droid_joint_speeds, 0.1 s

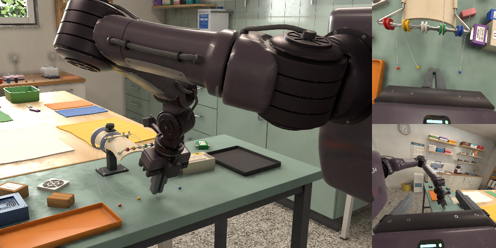R joints 11 45 26 137 -67 36 -115, 360 -114 365, 14 99 -7, 97 -13 22, 110. L joints 105 43 -124 105 -55 -18 -23, 552 212 26, 42 6 -91, 13 -99 0, 6. Torso joints 708. Camera -300 572 431, 86 -44 -25, -46 -89 0

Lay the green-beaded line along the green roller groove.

[0.00, 0.00, 0.00, 0.00, 0.00, 0.00, 0.00, 0.00, 0.00, 0.00, 0.00, -0.01, -0.01, 0.01, 0.00, 0.73, 0.000]
